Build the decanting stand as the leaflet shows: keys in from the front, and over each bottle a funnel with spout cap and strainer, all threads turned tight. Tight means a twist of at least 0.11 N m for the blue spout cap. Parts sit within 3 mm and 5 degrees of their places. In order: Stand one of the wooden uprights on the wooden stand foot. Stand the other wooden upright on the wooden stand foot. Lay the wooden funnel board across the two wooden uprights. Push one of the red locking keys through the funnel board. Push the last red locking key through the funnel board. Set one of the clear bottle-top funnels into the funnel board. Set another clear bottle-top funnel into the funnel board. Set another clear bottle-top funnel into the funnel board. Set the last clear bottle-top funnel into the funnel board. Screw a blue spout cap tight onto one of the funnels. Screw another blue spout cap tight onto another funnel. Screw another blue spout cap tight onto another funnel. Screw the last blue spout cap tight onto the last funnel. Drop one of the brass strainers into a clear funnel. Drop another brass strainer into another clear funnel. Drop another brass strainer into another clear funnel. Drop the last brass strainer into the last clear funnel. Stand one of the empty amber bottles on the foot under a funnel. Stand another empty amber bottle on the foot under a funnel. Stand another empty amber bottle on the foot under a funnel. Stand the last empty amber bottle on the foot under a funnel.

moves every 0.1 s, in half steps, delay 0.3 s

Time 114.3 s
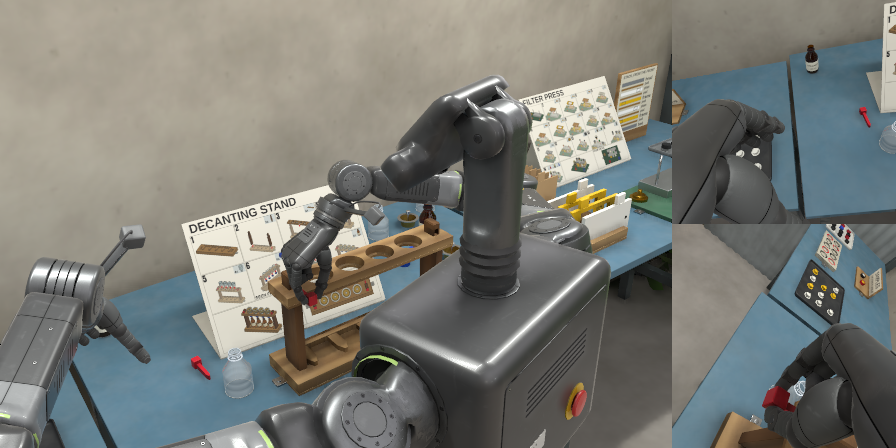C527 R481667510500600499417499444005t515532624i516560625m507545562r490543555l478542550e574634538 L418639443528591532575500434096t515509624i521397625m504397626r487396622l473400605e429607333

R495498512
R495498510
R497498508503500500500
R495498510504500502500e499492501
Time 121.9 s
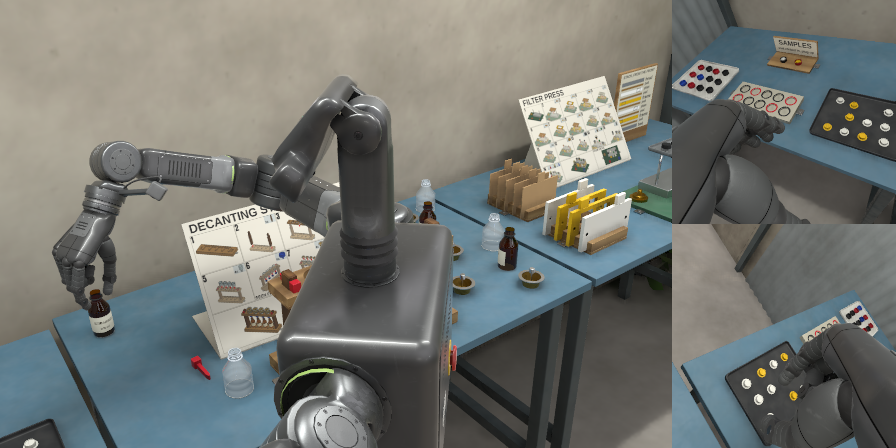C527 R395648486498600499454498411019t515523624i515571625m507543574r490540566l479539560e468626545 L386639387509590542598500480096t515509624i521397625m504397626r487396622l473400605e450607297

R530578565500516498500
R530576563500516500500
R530576565502516500500
R528576566502516500500e556502515
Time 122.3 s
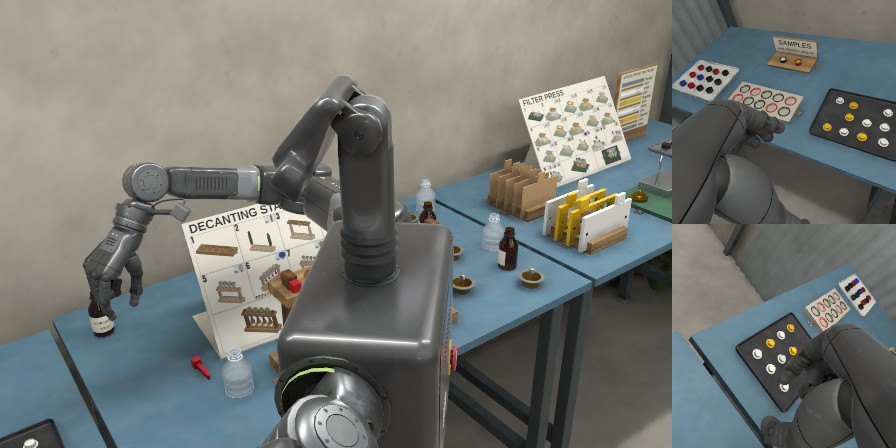C527 R401663499498600499444498417019t515523624i515571625m507543574r490540566l479539560e481631551 L386639387509590542598500480096t515509624i521397625m504397626r487396622l473400605e450607297

R528576566500516500500
R529578568500516500500
R529578568500516498500
R528576564500516498500
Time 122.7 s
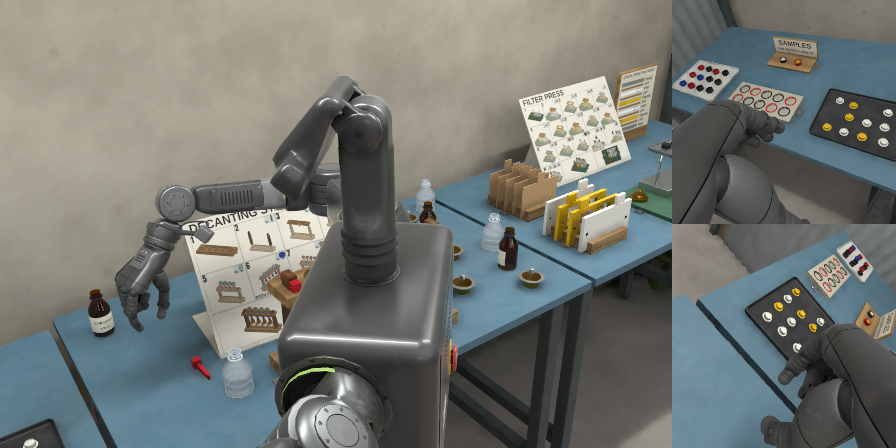C527 R406679512499600500435499424019t515523624i515571625m507543574r490540566l479539560e494634555 L386639387509590542598500480096t515509624i521397625m504397626r487396622l473400605e450607297

R527572562502516500500
R524564554502514500500
R519552543500512500500
R512536530500508500500
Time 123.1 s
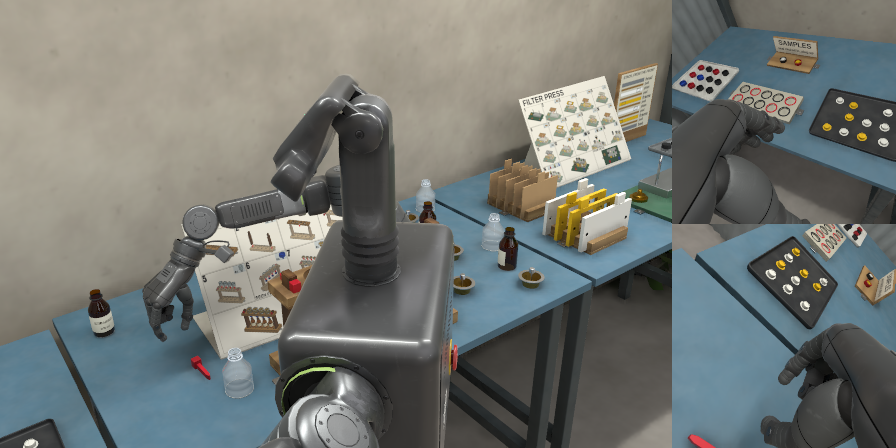C527 R412695526500600499427499432019t515523624i515571625m507543574r490540566l479539560e503635557 L386639387509591542598500480096t515509624i521397625m504397626r487396622l473400605e450607297

R508518517
hold
R500500500
hold
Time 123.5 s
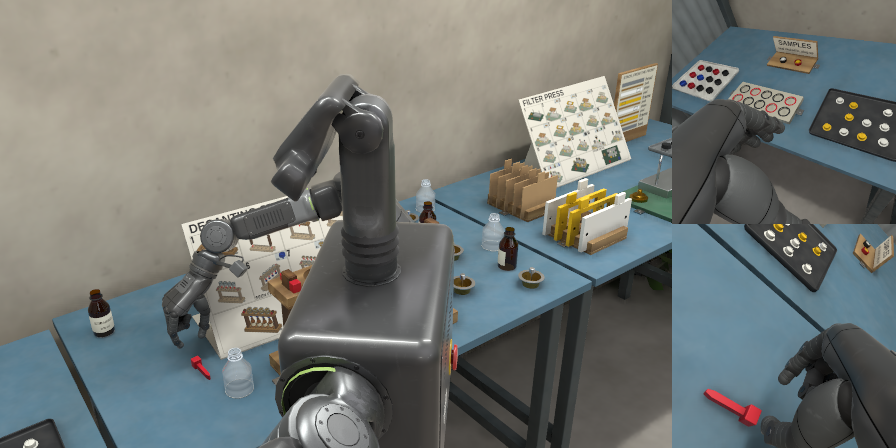C527 R416707535500600500421500438019t515523624i515571625m507543574r490540566l479539560e507636557 L386639387509591542598500480096t515509624i521397625m504397626r487396622l473400605e450607297

R500502498
R500516498
R500534498500502500500
R500546498
R498548500
